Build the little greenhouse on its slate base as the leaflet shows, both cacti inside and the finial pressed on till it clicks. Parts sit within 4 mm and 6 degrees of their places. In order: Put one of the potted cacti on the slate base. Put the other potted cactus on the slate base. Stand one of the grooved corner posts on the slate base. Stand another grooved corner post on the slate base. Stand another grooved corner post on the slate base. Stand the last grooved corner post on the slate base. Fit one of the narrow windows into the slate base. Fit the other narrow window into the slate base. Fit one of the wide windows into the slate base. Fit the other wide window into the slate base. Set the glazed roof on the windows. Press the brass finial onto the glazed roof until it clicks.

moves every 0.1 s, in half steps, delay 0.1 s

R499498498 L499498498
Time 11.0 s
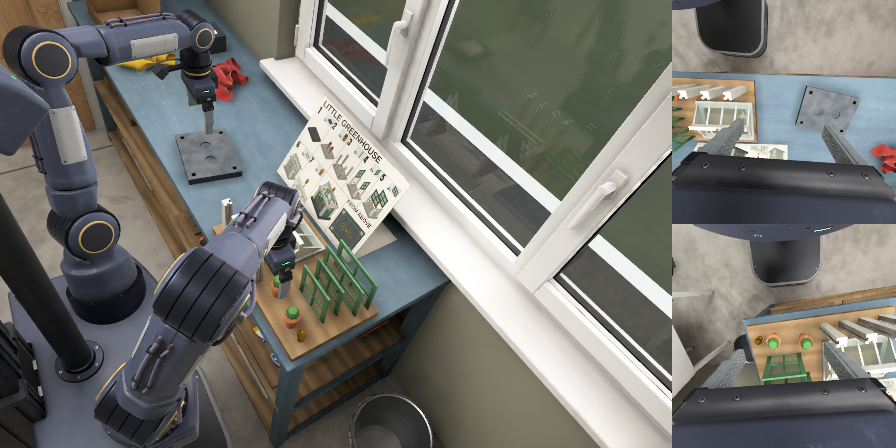C549 R498714391500600500448500586110e480623321 L443693490500600500449500586110e391624432

R499494498 L499494498
R500484497e500484500 L500482497e500484500
R500468497e500466500 L499466496e500466500
R498454497e500458500 L498454497e500458500
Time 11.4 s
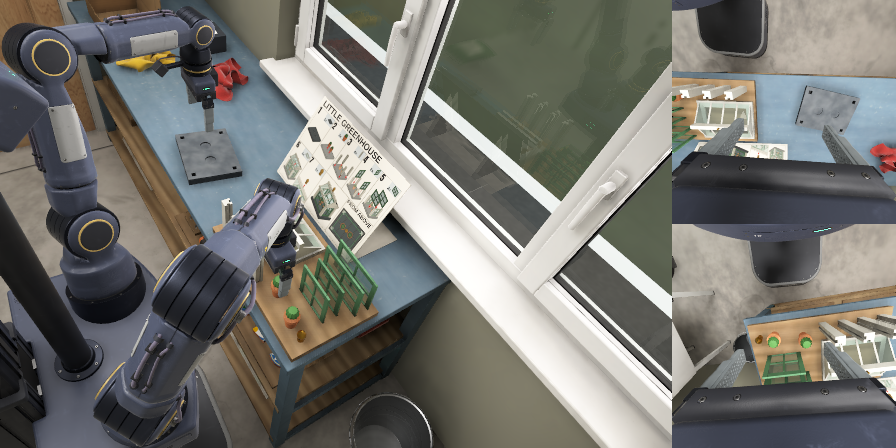C549 R498710391500600500448500586110e480620321 L443689490500600500449500586110e391621432

R498446497e499458496 L499446498e500458500
R500452497e499458498 L500450497e500460500
R500458497e500460500 L500456497e500460500
R499460498e501460502 L499460498e500460500
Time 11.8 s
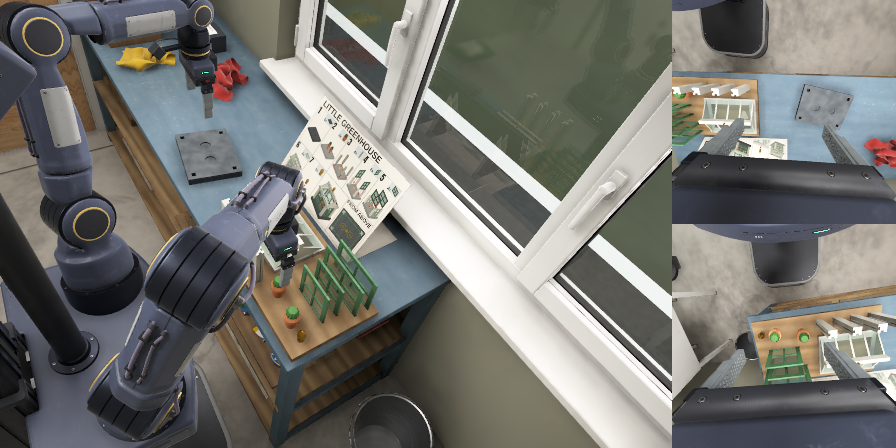C549 R498700390500600500448500586110e480611321 L444678490500600500449500586110e391612432

R499460498e501460502 L498460497e500460500
R499460498e501460502 L498458497e500458500
R499460498e501460502 L499458498e500460500
R499466498e501460502 L500464497e501460502
